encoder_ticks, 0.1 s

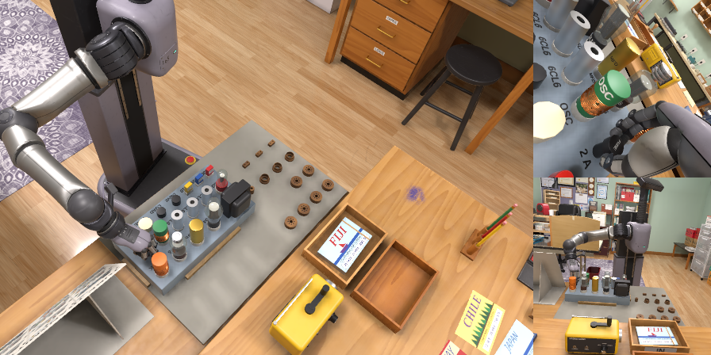R joints 121 119 62 102 -88 -59 -28, 351 -482 96, 0 0 -100, 98 18 0, 19, tips 12 23 105, 20 55 105, 5 54 106, -8 34 56. Torso joints 684. Base. Camera 723 -790 1089, -17 54 -82, 89 44 11
3422,3402,2752,3213,1050,1379,1732,19,12,23,105,20,55,105,5,54,106,-8,34,56,684,0,0,2048

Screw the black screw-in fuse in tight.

3421,3402,2752,3212,1055,1379,1721,16,13,25,104,20,55,105,5,51,105,-8,34,55,684,0,0,2048
